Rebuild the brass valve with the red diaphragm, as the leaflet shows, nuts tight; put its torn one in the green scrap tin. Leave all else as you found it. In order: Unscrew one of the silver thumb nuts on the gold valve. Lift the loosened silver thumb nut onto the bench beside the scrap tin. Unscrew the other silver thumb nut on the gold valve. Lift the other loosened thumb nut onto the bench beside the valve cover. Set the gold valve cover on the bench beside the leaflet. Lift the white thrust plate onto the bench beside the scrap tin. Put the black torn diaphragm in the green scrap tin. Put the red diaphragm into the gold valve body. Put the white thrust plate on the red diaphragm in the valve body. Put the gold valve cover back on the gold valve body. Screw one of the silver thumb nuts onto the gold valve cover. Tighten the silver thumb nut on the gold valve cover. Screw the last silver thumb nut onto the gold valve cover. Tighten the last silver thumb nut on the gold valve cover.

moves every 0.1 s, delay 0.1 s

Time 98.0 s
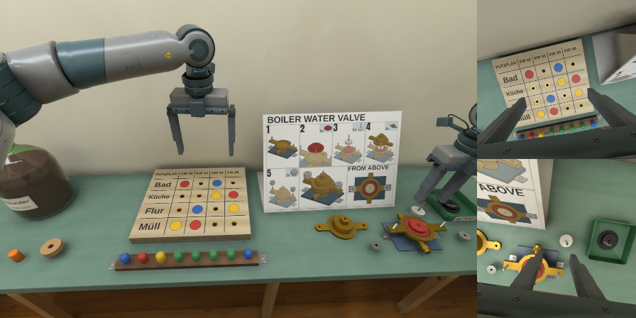C538 R636619356499600499600501505055e658544273 L477591373500600500600500496128e402531333

hold
hold
hold
hold
R500511499
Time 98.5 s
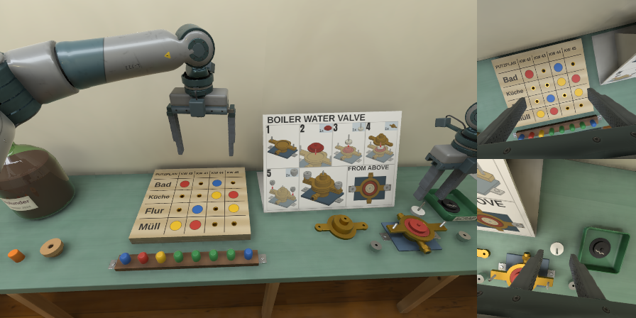C538 R640622360500600500600500505055e656545277 L477591373500600500600500496128e402531333

R500522499e498506505
R500530499e497508508
R499531500
R499528500
R499525499
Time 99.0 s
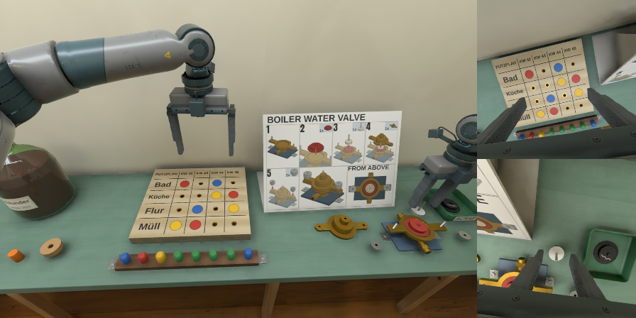C538 R640632360500600500600500505055e656547278 L477591373500600500600500496128e402531333

R499518499
R499511499
hold
hold
hold
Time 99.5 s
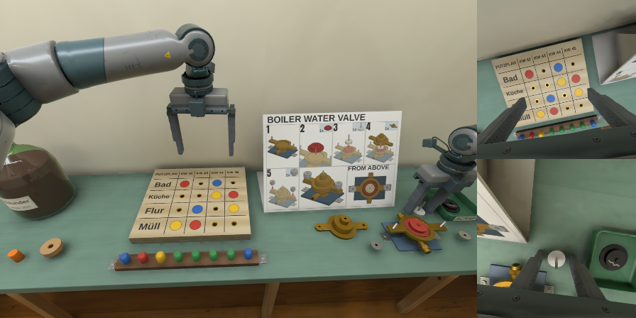C538 R640639360500600500600500505055e656550279 L477591373500600500600500496128e402531333

R499498499500500500473
hold
hold
hold
R498491498500500500490
R497477497500500500490
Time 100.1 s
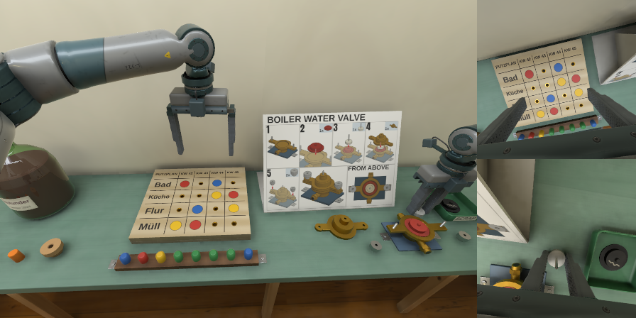C538 R640639360500600500600500505035e656550279 L477591373500600500600500496128e402531333

R494463493
R489452487
R481451478
R474456470e507486481
R468468463e507491481
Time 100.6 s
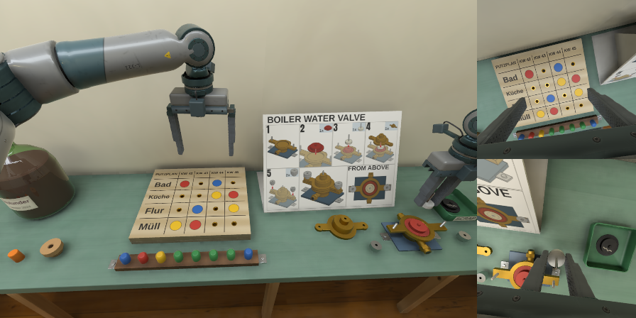C538 R636623356500600501600500505035e658546274 L477591373500600500600500496128e402531333

R464483458e508494478
R467499461e506501484
R474512470
R483515481
R491511490
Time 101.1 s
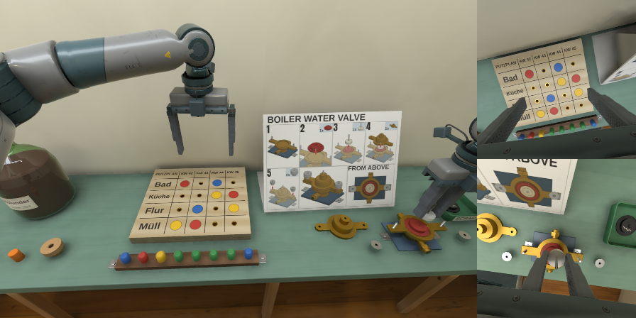C538 R623619341500600500600500505035e661544265 L477590373500600500600500496128e402531333

hold
hold
hold
hold
R498502500
R498505500
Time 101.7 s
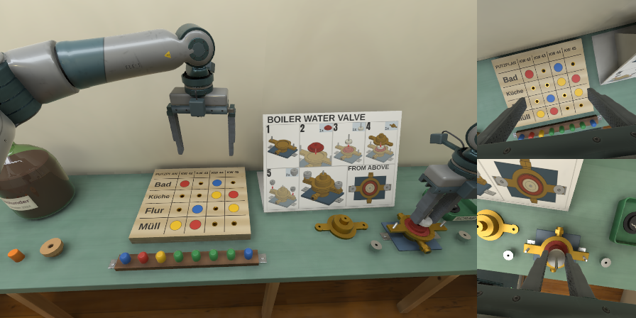C538 R622622340500600500600500505035e661545265 L477590373500600500600500496128e402531333

R498506500
R499506500
R499505499
R500505499
R500505499
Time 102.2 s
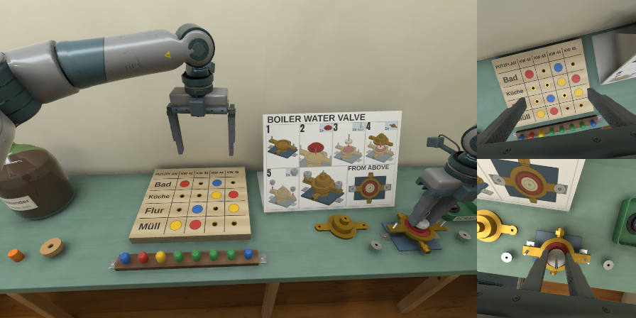C538 R622625340500600500600500505035e661546265 L477590373500600500600500496128e402531333

R499505499
hold
hold
hold
R499501499500500500515
hold
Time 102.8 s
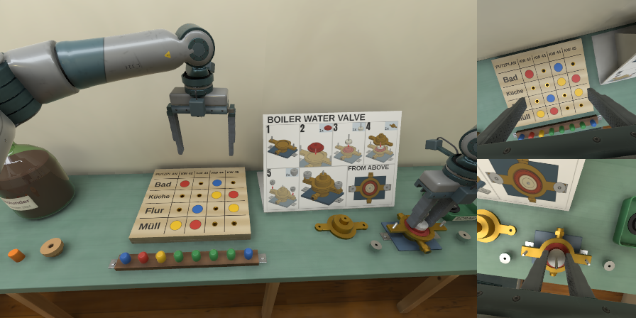C538 R622626340500600500600500505035e661546266 L477590373500600500600500496128e402531333

hold
hold
R499489499500500500504
R499475499
R499459500500500500504
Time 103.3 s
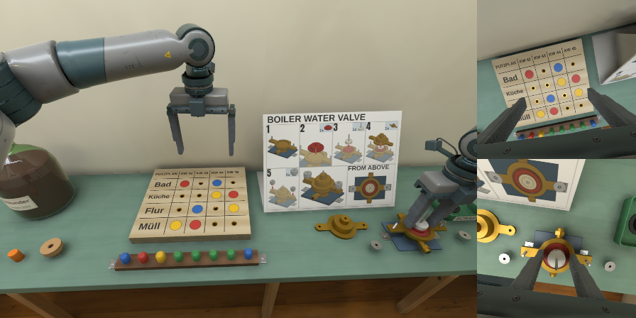C538 R622626340500600500600500505054e661546265 L477590373500600500600500496128e402531333

R499447499
R490445500500500500503e496480505
R474453502e491479517
R456467505500500499504e486479529
R444482507e483483536
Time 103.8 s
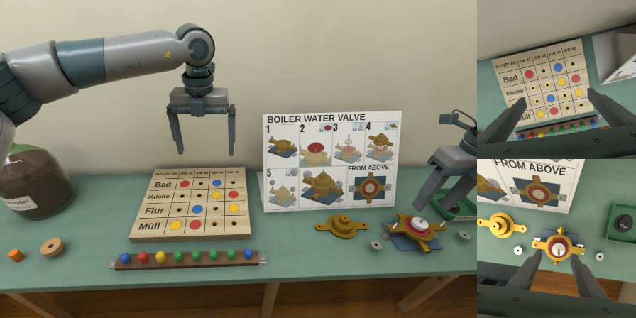C538 R619607340500600500600500505061e660540266 L477590373500600500600500496128e402531333

R439495508500500500504e480486540
R437504508e477489543
R438512507500500501504e475492544
R440519507
R446528506500500500503
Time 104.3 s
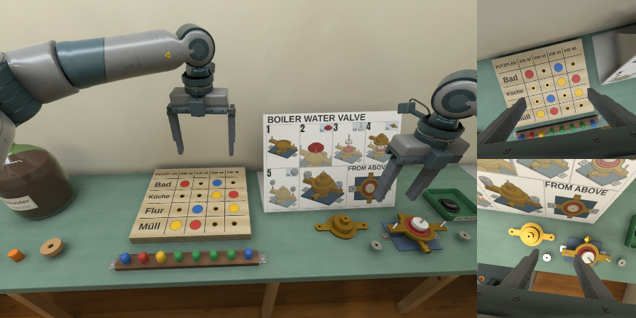C538 R595605344500600500600500505073e652534282 L478590373500600500600500496128e403531333

R453537505
R465541503
R478539502
R489529500
R495516499
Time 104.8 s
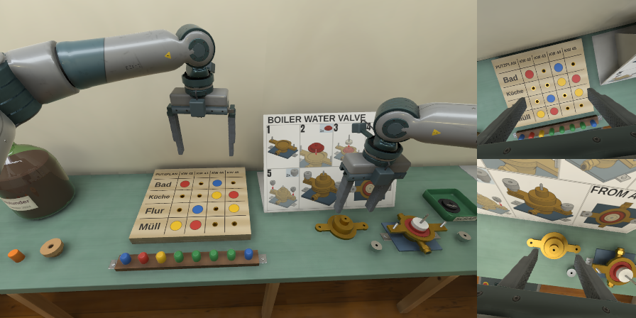C538 R577620346501600500600499505076e643538296 L478591373500600500600500496128e403531333

hold
hold
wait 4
R500499500
hold
hold
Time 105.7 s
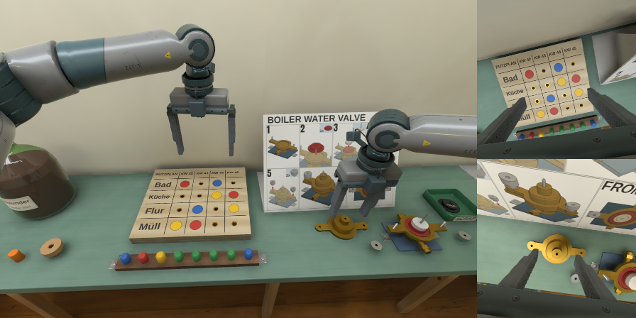C538 R576624346500600500600500505076e643540297 L478591373500600500600500496128e403531333

R500499499
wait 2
R499512499e497503504
R499524499
R499531499
R500529499
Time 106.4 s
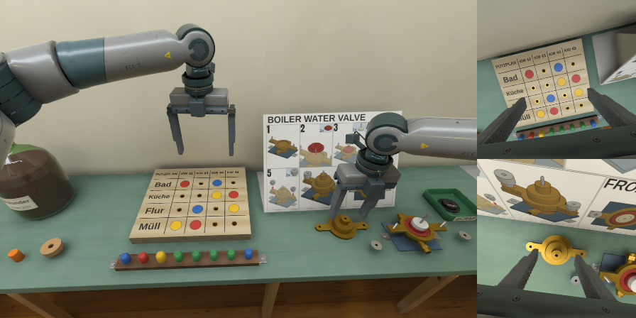C538 R576627346500600500600500505076e643541298 L478590373500600500600500496128e403531333

R500521499
R500513498
hold
R499502499
hold
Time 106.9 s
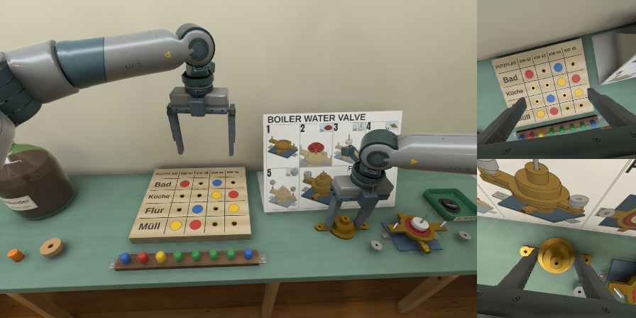C538 R576636346500600500600500505076e642545299 L478590373500600500600500496128e403530333

hold
hold
R500499499500500500472
hold
hold
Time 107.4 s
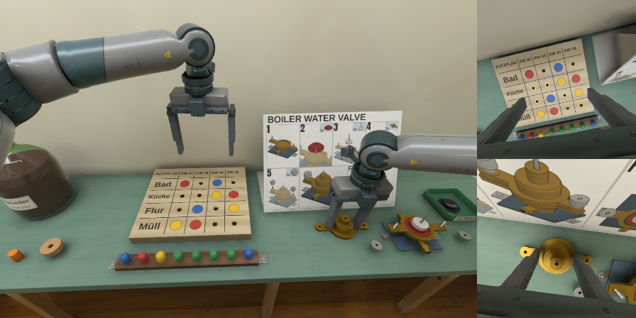C538 R576636346500600500600500505056e642545299 L478590373500600500600500496128e403530333

hold
R500491499500500500490
R501476499500500500490
R506459499
R512446497e508475485
R521441496
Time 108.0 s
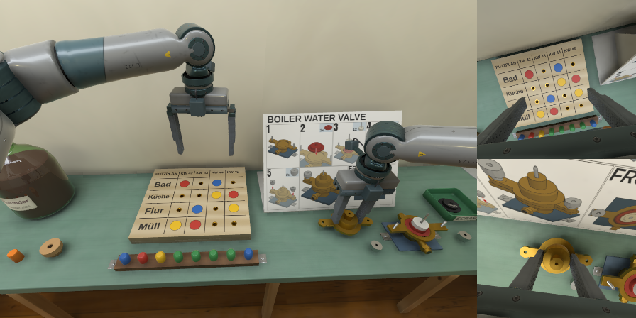C538 R577629346500600500600500505056e643543297 L478590372500600500600500496128e402530333

R531443494
R540449493
R548457492
R554466491
R558475490e521502461
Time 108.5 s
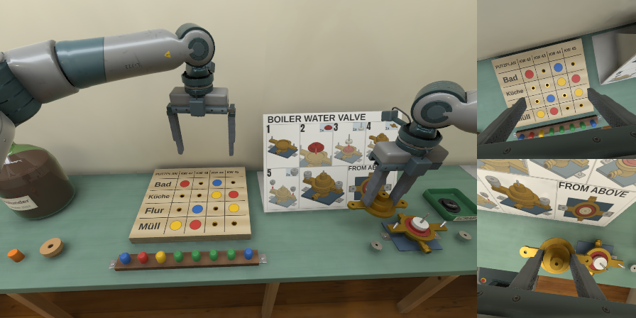C538 R593608344500600500600500505056e651535285 L478590373500600500600500496128e402530333

R560484490e520506461
R560493490e518509463
R553502491e514512470
R542510492e510512478
R527512495e506509487
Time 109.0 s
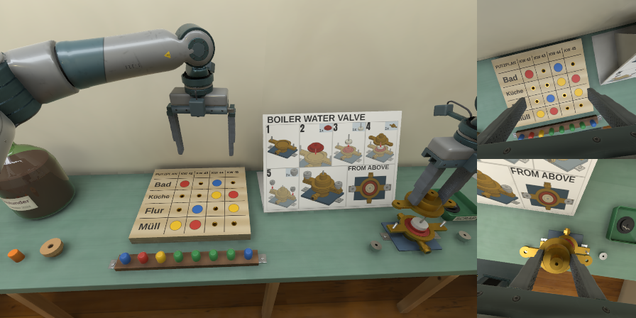C538 R617604340500600500600500505056e659538268 L477590373500600500600500496128e402531333

R513508497
hold
hold
hold
hold
hold
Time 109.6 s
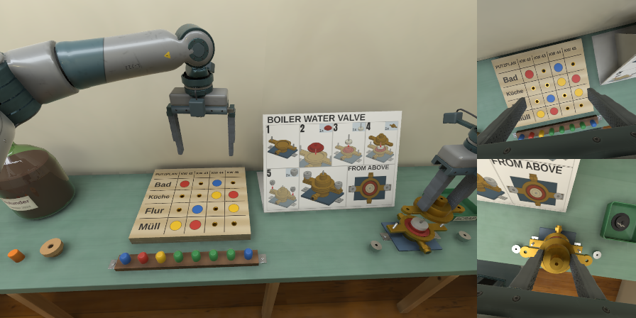C538 R622608340500600500600500505056e661541264 L477591373500600500600500496128e402531333

hold
R498496499
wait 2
R498505499
R498513499
R499519499
R499519499
R499517499
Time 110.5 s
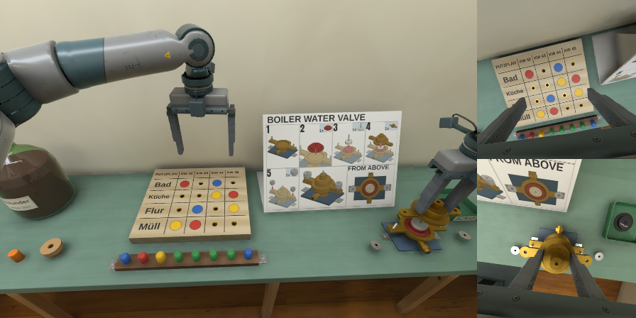C538 R622612340500600500600500505056e661542264 L477591373500600500600500496128e402531333

R499515498
R499512498
R499510499
R499511499
R499512499
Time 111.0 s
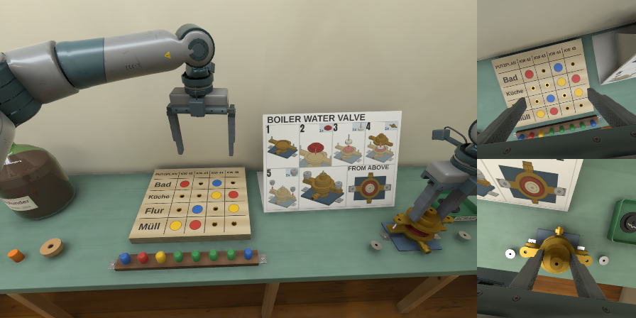C538 R622619340500600500600500505056e661545264 L477591373500600500600500496128e402531333

R499513499
R499512499
R499508499
hold
hold
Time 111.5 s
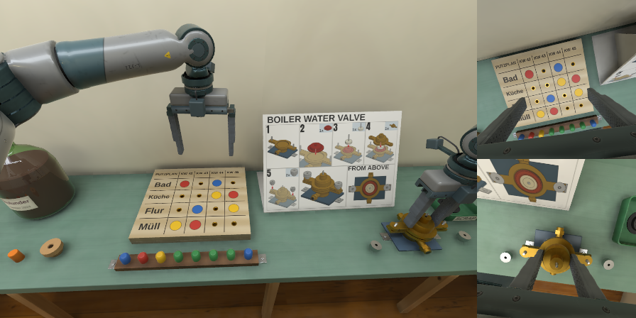C538 R622626340500600500600500505056e661547265 L477591373500600500600500496128e402531333

hold
R499499498500501500514
hold
hold
R499500499
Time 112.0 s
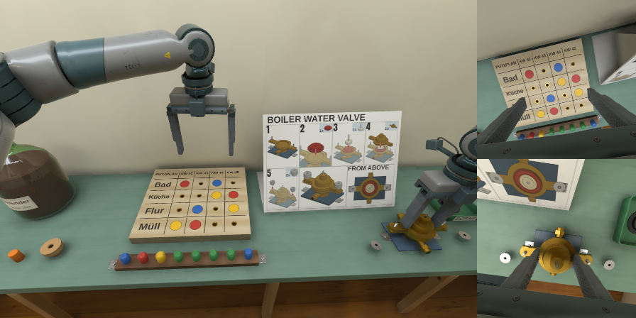C538 R622626340500600500600500504070e661547265 L477591373500600500600500496128e402531333

R499492499500491500500
R499477500500476500500e499491501
R499460499500463500500e499486499
R499447499500456500500
R490447496500454500494
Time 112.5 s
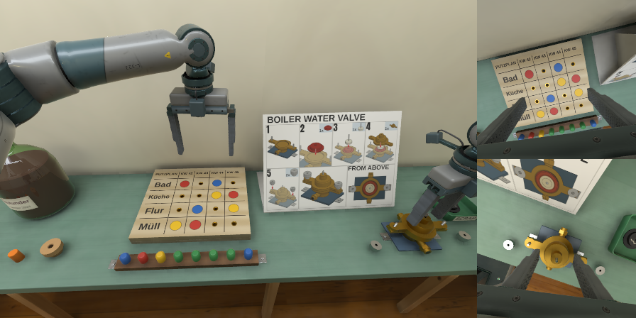C538 R622618340500600500595500532070e661544264 L477590373500600500600500496128e402531333

R475456491500453500500
R459473486499453500494
R448491483499453500500e492491519
R445508482499453500494e491494522
R447523482500453500500e491500523
